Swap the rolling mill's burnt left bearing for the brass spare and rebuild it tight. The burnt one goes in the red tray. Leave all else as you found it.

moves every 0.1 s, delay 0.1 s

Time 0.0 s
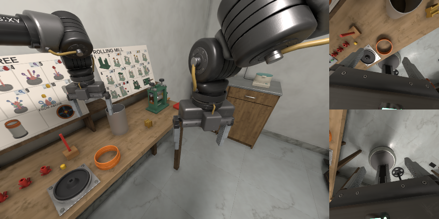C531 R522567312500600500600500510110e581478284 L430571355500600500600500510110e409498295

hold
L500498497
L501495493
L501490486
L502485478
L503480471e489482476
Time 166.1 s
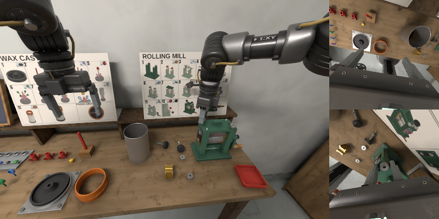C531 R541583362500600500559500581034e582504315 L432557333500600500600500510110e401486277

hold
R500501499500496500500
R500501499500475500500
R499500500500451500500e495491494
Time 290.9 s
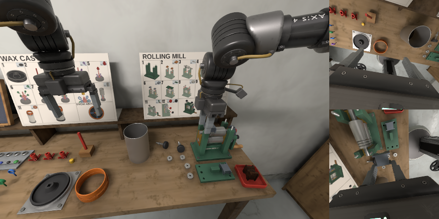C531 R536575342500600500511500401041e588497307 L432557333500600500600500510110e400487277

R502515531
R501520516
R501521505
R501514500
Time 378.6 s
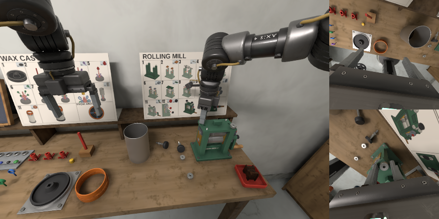C531 R541583363500600500522500597034e581501313 L432557333500600500600500510110e400487277

R500500500500433500500e501500500
R500500499500433500500e501501500
R500500500500433500500
R500500500500433500500e501501500
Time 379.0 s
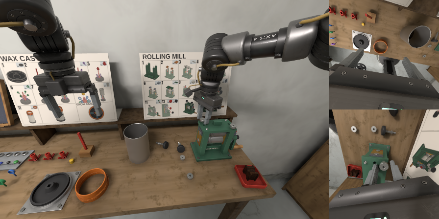C531 R541584363500600500447500585034e581501313 L432557333500600500600500510110e400487277

R500499500500434500500
R500499500500434500500e502502501
R500500500500433500500e501501500
R500500500500433500500e502501500
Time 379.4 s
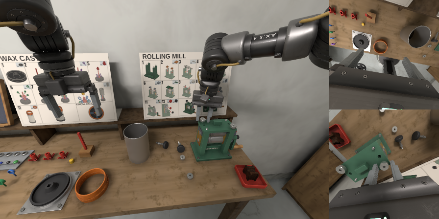C531 R541583363500600500401500511034e580501313 L432557333500600500600500510110e400487277

R500500500500433500500e501501500
R500500500500433500500
R500500500500434500500e501501500
R500500500500433500500
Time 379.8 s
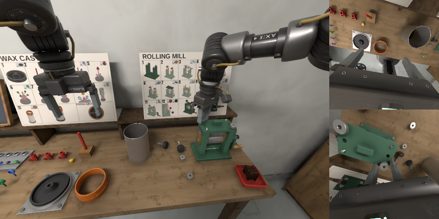C531 R541584363500600500430500429034e580501313 L432557333500600500600500510110e400487277

R500500499500433500500e502501501
R500500499500433500500e502501501
R500499500500433500500
R500500500500433500500
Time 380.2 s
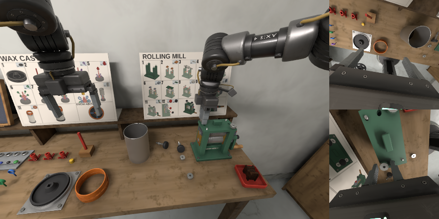C531 R541584362500600500512500401034e581501313 L432557333500600500600500510110e400487277

R500500500500434500500
R500500499500437500478
R501499500500458500500
hold
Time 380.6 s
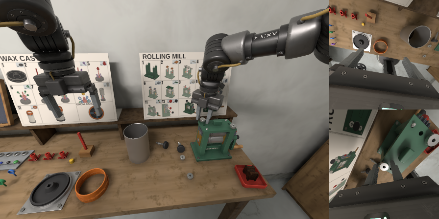C531 R541584362500600500584500446030e579498311 L432557333500600500600500510110e400487277

R500499500
R500499500500500500500
hold
hold
R500499500500525500500
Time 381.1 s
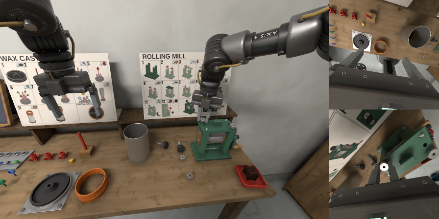C531 R541584362500600500592500461022e578498311 L432557333500600500600500510110e400487277

R500499500500550500500
R500499500500566500500
R500499500500567500500
R500499500500567500500
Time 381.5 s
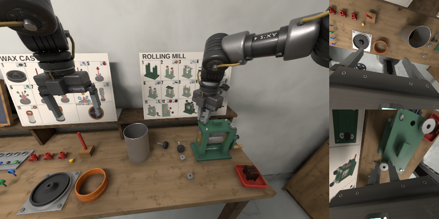C531 R541584362500600500540500408022e581501313 L432557333500600500600500510110e400487277

R500499500500566500500
R500499500500567500500e504508505
R500499500500567500500e502504502
R500499500500567500500e500499499
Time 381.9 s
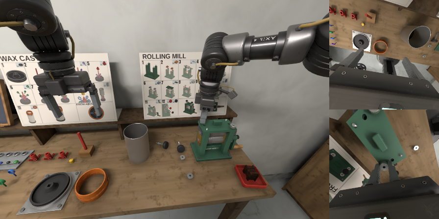C531 R541584362500600500464500407022e582505315 L432557333500600500600500510110e400487277

R500499500500567500500e501500500
R500499500500567500500e500499499
R500499500500567500500e501501500
R500499500500567500500e500498498
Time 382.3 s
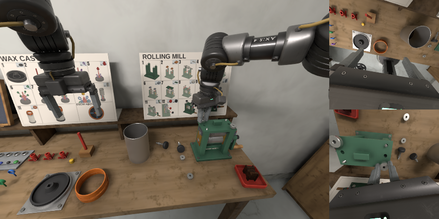C531 R541584362500600500405500470022e582505316 L432557333500600500600500510110e400487277

R500499500500567500500
R500499500500567500500e500499499
R500499500500567500500
R500499500500567500500e499498498
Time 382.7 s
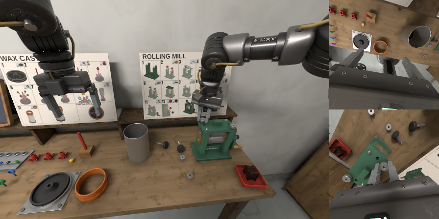C531 R541584362500600500417500556022e583505316 L432557333500600500600500510110e400487277

R500499500500567500500e499498499
R500499500500567500500e498496498
R500499500500567500500e499500501
R500499500500567500500e499500500
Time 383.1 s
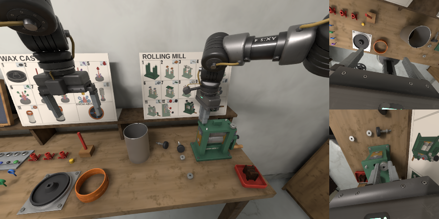C531 R541584362499600500492500600022e583505316 L432557333500600500600500510110e400487277

R500499500500567500500e498499500
R500499500500567500500e498499500
R500499500500567500500e499499500
R500499500500566500500e499501501
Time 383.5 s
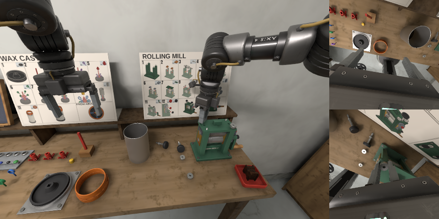C531 R541584362500600500573500568022e583505315 L432557333500600500600500510110e400487277

R500499500500563500500
R500499500500543500500
hold
hold
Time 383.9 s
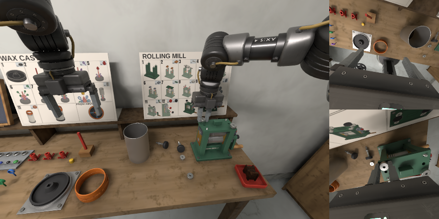C531 R541584362500600500600500505022e583506316 L432557333500600500600500510110e400487277

R500499500500500500500
hold
R500499500500500500512
hold
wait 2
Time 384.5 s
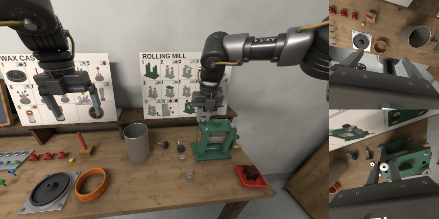C531 R541583362500600500600500504034e583506316 L432557333500600500600500510110e401487277

hold
hold
R500500500500487500500e498496498
R500500500500463500500
R500500500500443500500e495489493
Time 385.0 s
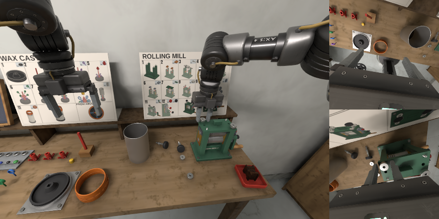C531 R541584363500600500599500514034e583506316 L432557333500600500600500510110e400487277

R500500499500434500500
R500499500500433500500
R500500500500433500500e497495497
R500500500500433500500e499498499
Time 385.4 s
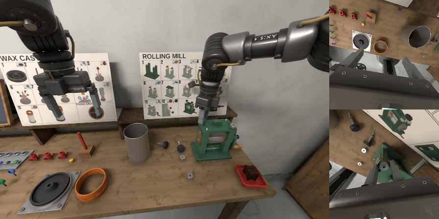C531 R541584363500600500553500585034e581502314 L432557333500600500600500510110e400487277

R500500500500433500500
R500500500500433500500e500501501
R500500500500434500500
R500500499500434500500e501502501
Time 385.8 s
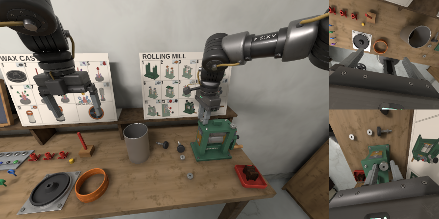C531 R541584363500600500456500590034e581502314 L432557333500600500600500510110e400487277

R500500500500434500500e501500500
R500500500500433500500e501501501
R500500500500433500500e501501501
R500500500500433500500
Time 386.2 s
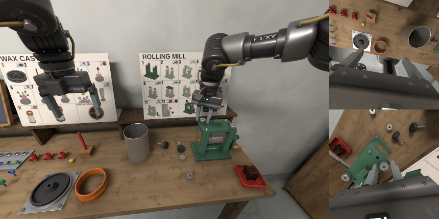C531 R541584363500600500406500533034e581502314 L432557333500600500600500510110e400487277

R500499500500433500500e500500499
R500499500501433500500
R500500499500433500500e502501500
R500500500500433500500
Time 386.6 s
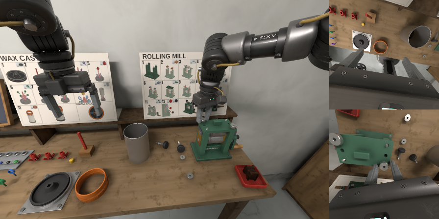C531 R541584363500600500416500446034e581501313 L432557333500600500600500510110e400487277

R500500500500434500500e501502501
R500500500500432500500e501501501
R500500499500433500500e501501501
R500499500500434500500e500500501
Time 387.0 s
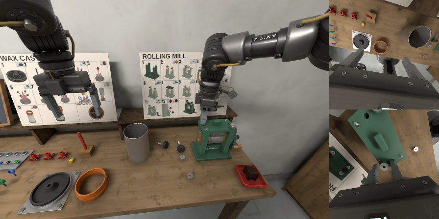C531 R541584362500600500490500401034e581502313 L432557333500600500600500510110e400487277

R500500500500433500500
R500500500500433500500
R500500500500433500500
R500499500500446500478
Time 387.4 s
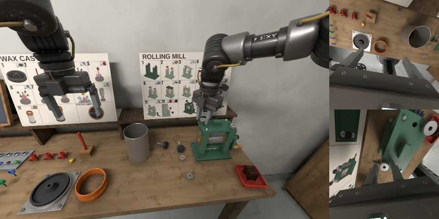C531 R541584362500600500571500430034e580500313 L432557333500600500600500510110e400487277

R501499500500470500500
hold
hold
hold
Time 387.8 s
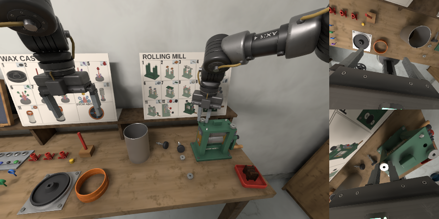C531 R541584363500600500592500461022e579498311 L432557333500600500600500510110e400487277

hold
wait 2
R500500500500525500500
R500500500500550500500
R500500500500565500500
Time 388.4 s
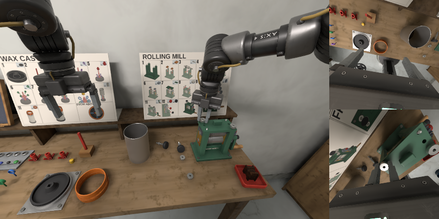C531 R541584363500600500583500444022e579499311 L432557333500600500600500510110e400487277

R500500500500567500500
R500500500500567500500
R500500500500567500500
R500500500500567500500e503506504
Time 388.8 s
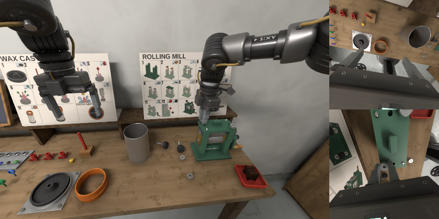C531 R541584362500600500508500400022e582503315 L432557333500600500600500510110e400487277

R500500500500567500500e501502501
R500500500500568500500e499498498
R500500500500567500500
R500500500500567500500e500500499
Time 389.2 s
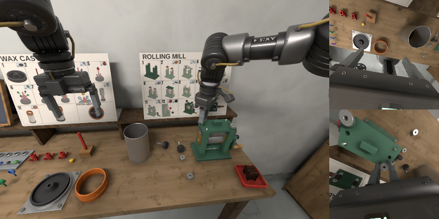C531 R541584362500600500427500432022e582505316 L432557333500600500600500510110e400487277

R500500500500567500500e500500500
R500500501500566500500e499497498
R500500501500567500500
R500500501500567500500e500500500
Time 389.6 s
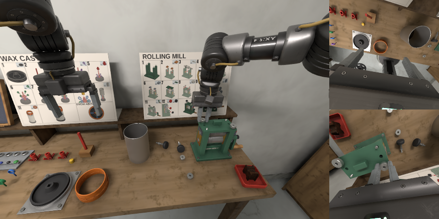C531 R541584362500600500401500514022e582505316 L432557333500600500600500510110e400487277

R500500501500567500500
R500500500500567499500e499498498
R500500500500567499500e499498499
R500500500500568499500e498496498
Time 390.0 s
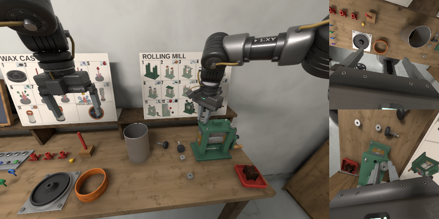C531 R541584362499600500449500586022e583506316 L432557333500600500600500510110e400487277

R500500500500568499500e499500500
R500500500500568500500e499500500
R500500500500568500500e500499499
R501500500500568500500e500500500
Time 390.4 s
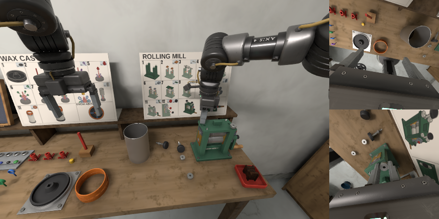C531 R541584362500600500546500589022e583505316 L432557333500600500600500510110e400487277

R500500500500567500500e500500500
R500500500500568500500e501502501
R500500500500565500500
R500500500500543500500
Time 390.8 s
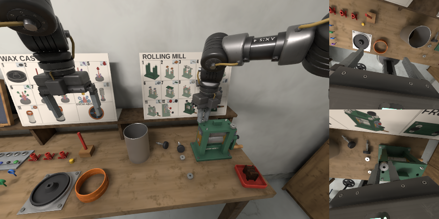C531 R541584363500600500595500531022e582505316 L432557333500600500600500510110e400487277

R500500500500519500500
hold
hold
R500500500500502500513
hold
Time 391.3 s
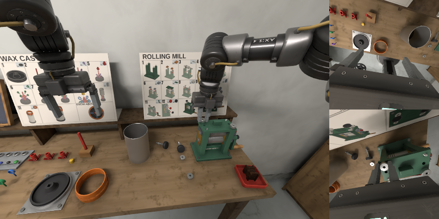C531 R541584363500600500600500505021e583506317 L432557333500600500600500510110e400487277

hold
hold
R500498500
R500491500
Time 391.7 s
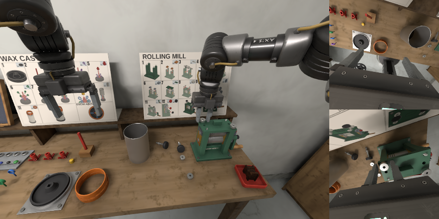C531 R541584363500600500600500504034e583507317 L432557333500600500600500510110e400487277

R499482499500499500500e493484489
R496474496500491500500e488476483
R491471493500480500500e486474481
R482476486500462500500e486478484
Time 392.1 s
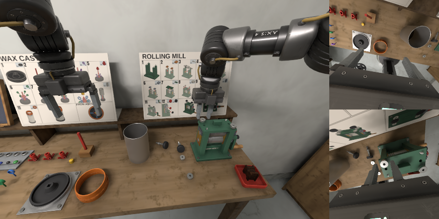C531 R541578362500600500600500507034e580501313 L432557333500600500600500510110e400487277

R475487480500448500500
R471500476500439500500
R471510477500436500500
R474521479500434500500
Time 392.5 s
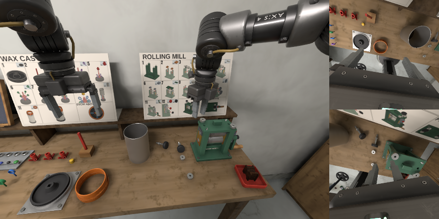C531 R532573355500600500577500564034e576495308 L432557333500600500600500510110e400487277

R479529483499434500500
R484536487499434500500e491505506
R489538491500435500500e493509509
R492540493500435501500e498517515
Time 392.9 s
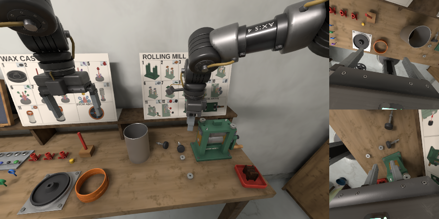C531 R523583349500600500498500600034e572495309 L432557333500600500600500510110e400487277

R494541495500435501500e499522519
R496541497500434500500e499525520
R497541498500435500500e497524519
R497539498500442500500e497524518
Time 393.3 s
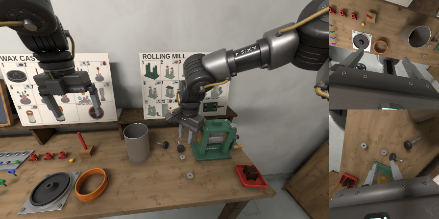C531 R521599346500600500422500563034e571502316 L432557333500600500600500510110e400487277

R498535498500452500500e499524517
R499528499500468500500
R500521500500483500500
R501511500
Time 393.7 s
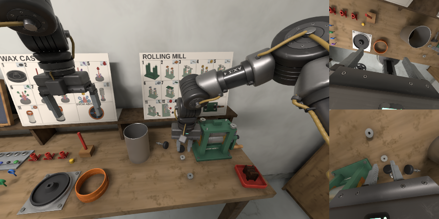C531 R520613346500600500400500501034e570512322 L432557333500600500600500510110e400487277

R500504499
hold
hold
hold
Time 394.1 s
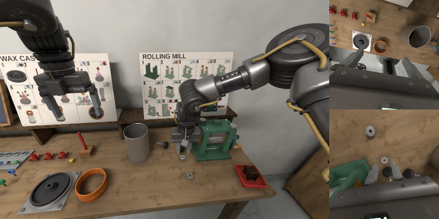C531 R520615346500600500400500496034e569514324 L432557333500600500600500510110e400487277

R500503500
R500507499
R499514499
R499519499
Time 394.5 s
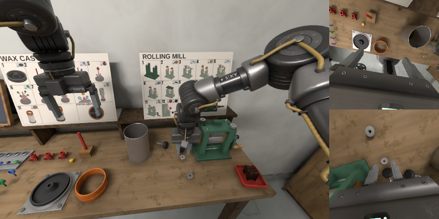C531 R520617346500600500400500496034e569514324 L432557333500600500600500510110e400487277

R499520500e501518509
R500518500e505519509
R501513500e505516507
R501508499
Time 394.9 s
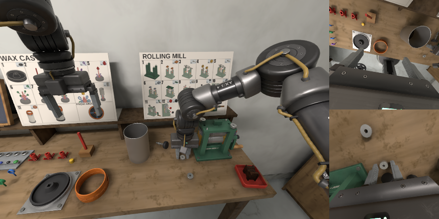C531 R520624345500600500400500496034e569521327 L432557333500600500600500510110e400487277

R500503499
R499501500
hold
R500500500500500501478
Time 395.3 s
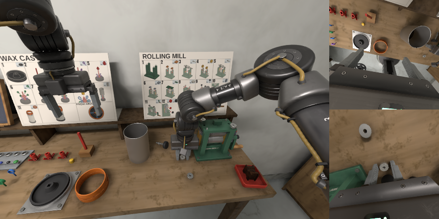C531 R520626346500600500400500496034e570523328 L432557333500600500600500510110e401487277

hold
hold
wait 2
R500500500
hold
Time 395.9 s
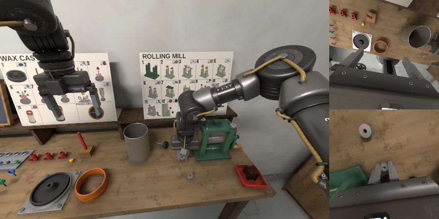C531 R520626345499600500400499496021e570523328 L432557333500600500600500510110e401487277

hold
R500496500
R500489500500499499500
R500476500500495500500
R501463500500488500500
R503450501500474500500
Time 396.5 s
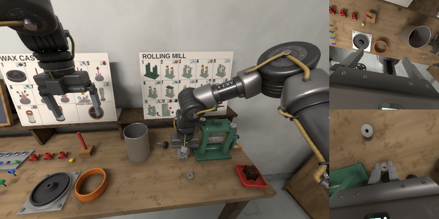C531 R520622345500600500400500494021e570520327 L432557333500600500600500510110e401487277

R505441502500461500500e504456474
R507436503500451500500e504453468
R511435504500447500500
R517437506500446499500e508465469
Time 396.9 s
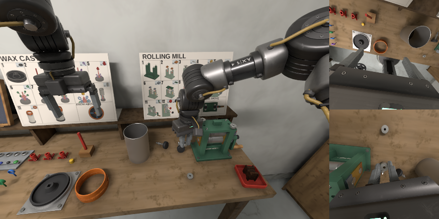C531 R521601346500600500413500450021e573505317 L432557333500600500600500510110e400487277

R523439509500447499500e510470471
R533447513500447500500e511474472
R542457517500446500500e511478474
R551472521500446500500e516489483
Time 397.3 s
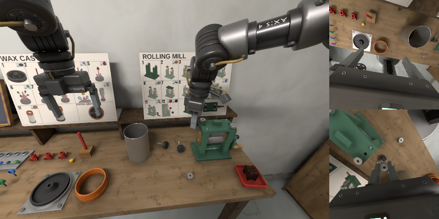C531 R530577349500600500468500405021e577492306 L432557333500600500600500510110e400487277

R556487523500447499500e518499493
R559500525500448499500e525511505
R559508525500448499500e527516510
R552516521500456499500e524517510
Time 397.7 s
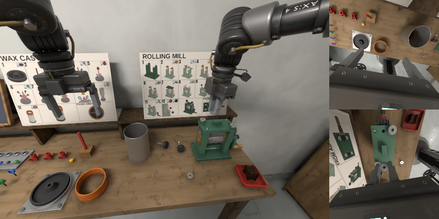C531 R551569358499600500537501407021e584491302 L432557333500600500600500510110e401487277

R542521516500467499500
R526522510500480499500
R512518505
R503512502500497500500
